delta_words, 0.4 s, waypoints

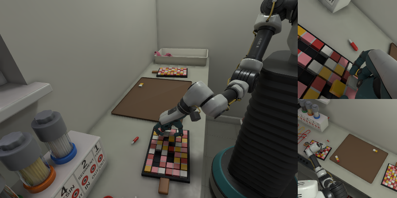R 50 484 469, 0 100 -5, -99 0 17, 26, tips 16 19 107, 16 75 108, 7 45 63, -10 43 56, -22 42 51. Base. Camera 526, -4 53 85, 100 7 0

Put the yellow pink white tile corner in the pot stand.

R right 1 down 2 near 5 cw 2 close 15t500506499i501493498m500500500r500500500l500500500 B500500500
